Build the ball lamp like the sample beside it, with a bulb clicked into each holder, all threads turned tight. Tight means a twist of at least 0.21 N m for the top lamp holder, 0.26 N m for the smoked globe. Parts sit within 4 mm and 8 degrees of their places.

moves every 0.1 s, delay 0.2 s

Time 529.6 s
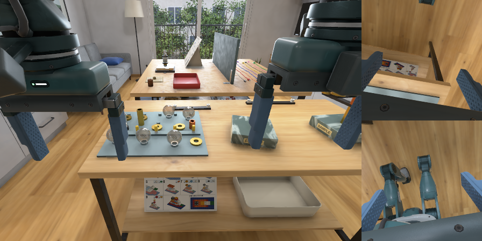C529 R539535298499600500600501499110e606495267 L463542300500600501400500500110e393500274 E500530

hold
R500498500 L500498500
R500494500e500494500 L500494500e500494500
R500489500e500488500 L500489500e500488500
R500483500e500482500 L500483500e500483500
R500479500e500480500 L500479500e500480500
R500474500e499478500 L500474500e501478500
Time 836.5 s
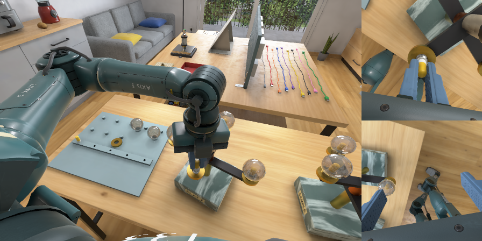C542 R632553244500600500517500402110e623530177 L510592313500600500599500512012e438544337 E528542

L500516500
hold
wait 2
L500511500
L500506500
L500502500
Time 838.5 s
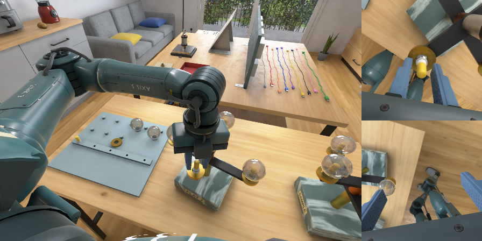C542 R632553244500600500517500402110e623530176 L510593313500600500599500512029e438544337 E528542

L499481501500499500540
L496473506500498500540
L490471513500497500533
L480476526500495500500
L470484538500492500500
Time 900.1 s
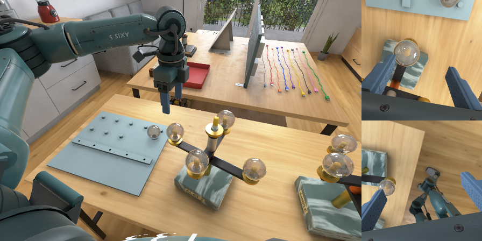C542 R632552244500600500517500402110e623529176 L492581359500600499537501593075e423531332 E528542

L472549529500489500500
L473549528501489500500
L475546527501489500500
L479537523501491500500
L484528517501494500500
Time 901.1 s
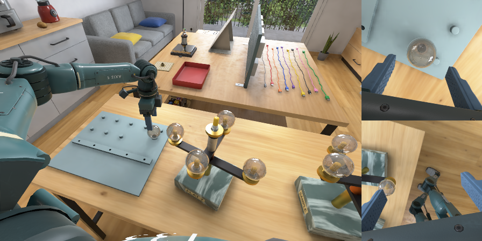C542 R632552244500600500517500402110e623529176 L471618381500600499508501600075e418546330 E528542

hold
L500510500
L500520500
L500529500
L501531500
L500527500
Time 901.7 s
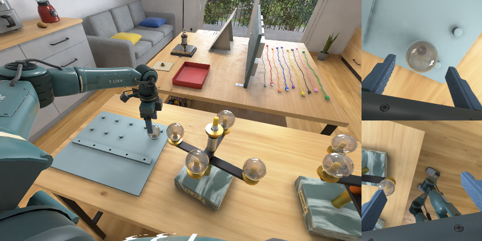C542 R632552244500600500517500402110e623529176 L471623381500600500508500600075e419547330 E528542

L499520500
L500511499
hold
L500500500
hold
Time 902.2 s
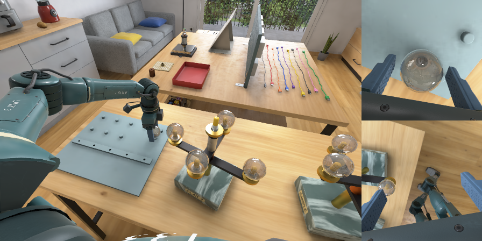C542 R632552244500600500517500402110e623529176 L472634381500600500508500600075e422553331 E528542

L500500500501500500478
L500500500
L500500500500500500500
hold
L500500500
hold
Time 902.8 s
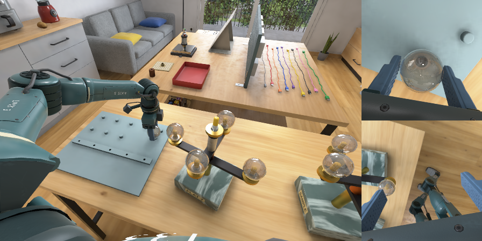C542 R632552244500600500517500402110e623529176 L471634381500600500508500600057e421553331 E528542

L500498500500500500494
L500490500
L502479500500501500500
L509466496500504500500
L516457492500507500500
L523452489500510500500
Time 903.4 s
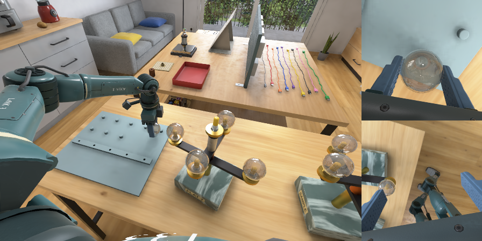C542 R632552244500600500517500402110e623529176 L472628381500600500509500600056e420551331 E528542

L527451487500511500500
L531451485499510500500e511481506
L532452483499510500500e514480507
L532454481500511500500e515482506
L532455480500511500500e518482506
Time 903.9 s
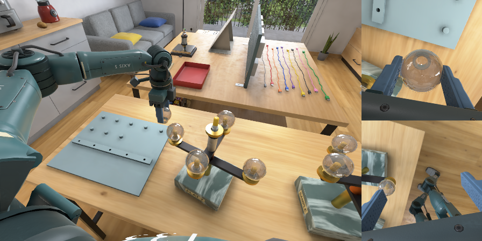C542 R632552244500600500517500402110e623529176 L486602374500600500527500596056e422542332 E528542

L533457478500510500500
L534458475500510500500
L535460472499510500500
L535462470499510500500
L534465468500511500500
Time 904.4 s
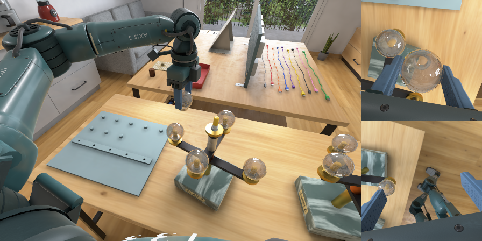C542 R632552244500600500517500402110e623529176 L504578361500600501546499589056e431532335 E528542

L534468465500511500500
L533471464500510500500
L530474465500509500500
L525480470499507500500
L519486477499506499500e517485496
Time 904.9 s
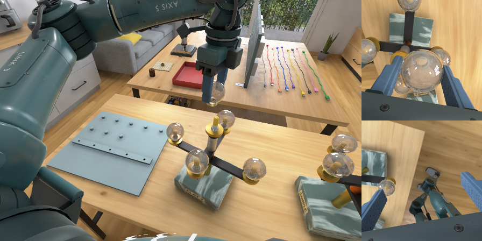C542 R632552244500600500517500402110e623529176 L522560343500600501562500578056e447523336 E528542

L510493488e507489497
Le502495499
L500501500500500500500
hold
hold
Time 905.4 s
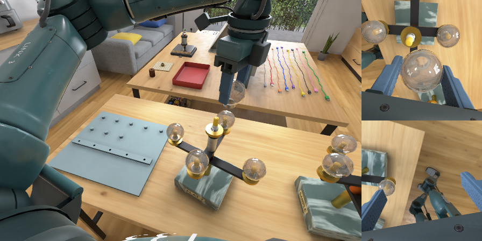C542 R632553244500600500517500402110e623530176 L529555334500600500567500574056e455517335 E528542

hold
L492503497
L485508493
L483513492
L486516494
L493520497
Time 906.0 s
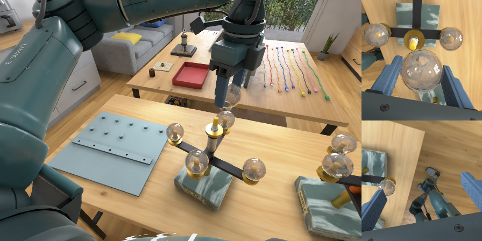C542 R632553244500600500517500402110e623529176 L526557333500600501567499574056e451518335 E528542

L498522499
L499521499
L500518500
L500513500
L500507500
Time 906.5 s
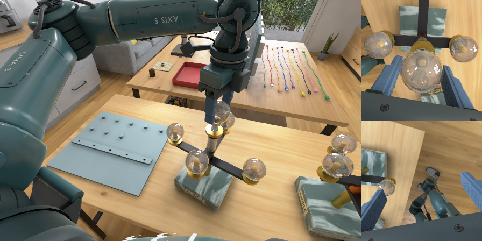C542 R632553244500600500517500402110e623529176 L522568331500600500567500574056e447523336 E528542

L500503500
L500502499
hold
L500503499
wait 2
L500502499499507500500
L500501499499516500500
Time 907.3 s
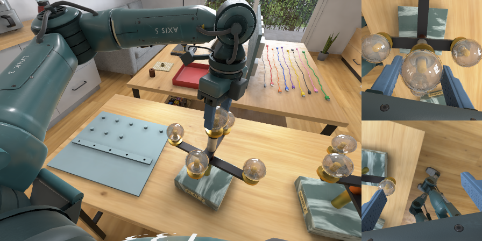C542 R632553244500600500517500402110e623530176 L522572332500600501567500574056e447525337 E528542

L500501499500532500500
L500501499500547500500
L500501499500553500500
L500501499500554500500
L500501500500555500500
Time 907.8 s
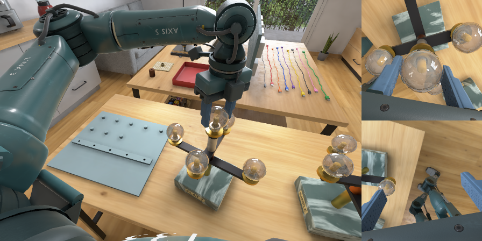C542 R632553244500600500517500402110e623529176 L522571331500600500592500538056e447527337 E528542

L500501500499555500500
L500501500499555500500e500501500
L500501499500554500500
L500501499500554499500
L500501500499555499500
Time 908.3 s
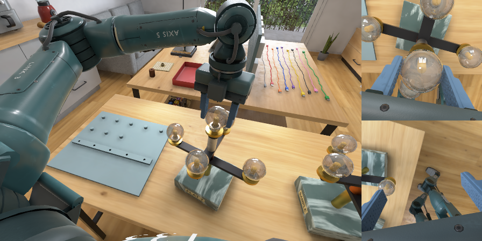C542 R632553244500600500517500402110e623529176 L522571332500600500581500442056e448529337 E528542

L500500499499555500500
L500500499500551500500
L500500499499539500500
L500500499499526500500
L500500499500519500500
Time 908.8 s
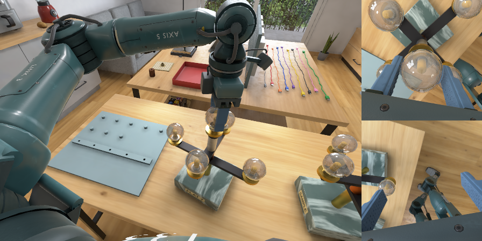C542 R632552244500600500517500402110e623529176 L522571331500600501496501400056e448531338 E528542

L500500499499518500500
L500500500499518500500
L500500499500520500500
L500500499500533500500
L500500499499546500500
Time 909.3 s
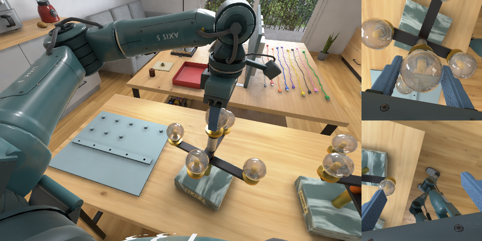C542 R632552244500600500517500402110e623529176 L522571331500600500456500410056e448532338 E528542

L500500499499553500500e501500500
L500500500500554500500
L500500500500554500500
L500500500500554500500
L500499499500554500500e500499500
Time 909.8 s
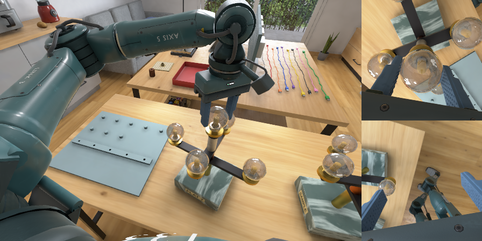C542 R632552244500600500517500402110e623529176 L522572331500600500404500471056e448533338 E528542

L500499499500554500500e500490499
L500498499500554500500
L500497500500551500500
L500497500500532500500
L500497499500512500500
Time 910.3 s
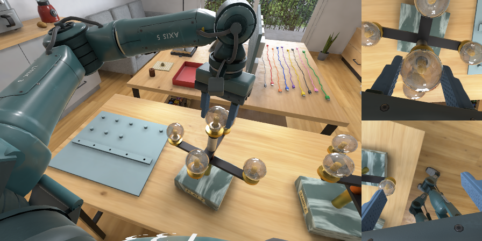C542 R632552244500600500517500402110e623529176 L522571331500600500424500565056e448532338 E528542

hold
hold
L500498499500493500510
L500499499500484500500
L500501500500468500500
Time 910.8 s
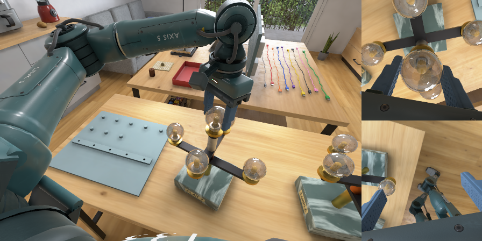C542 R632552244500600500517500402110e623529176 L522571331500600500446500584056e448532338 E528542

L500502501500454500500e497496500
L500501501500448500500
L500501500500446500500
L500501499500446500500
L500500500500446500500
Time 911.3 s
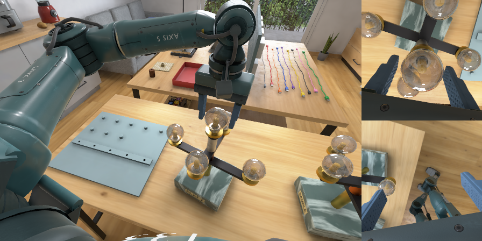C542 R632553244500600500517500402110e623530176 L522572331500600500406500535066e448532338 E528542

L499500500500447500500e498495499
L499500500499447500500
L500500500500446500500
L501500500500446500500
L500500500500447500500e499493499
